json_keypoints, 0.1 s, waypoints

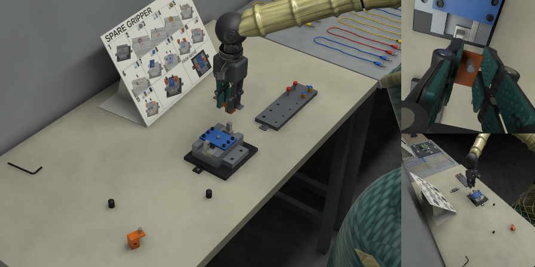R 757 -373 138, 1 -1 -100, 100 3 1, 21. Base. Camera -110 747 1164, 51 -59 -63, -75 -66 0
{"arm": {"points": [756.0, -372.1, 257.5, 736.7, -373.4, 137.3, 778.1, -372.2, 137.8]}, "base": [0.0, 0.0, 0.000]}

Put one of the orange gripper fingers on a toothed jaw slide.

{"arm": {"points": [743.1, -350.1, 258.1, 733.1, -351.0, 138.1, 753.1, -350.0, 138.1]}, "base": [0.0, 0.1, 0.000]}
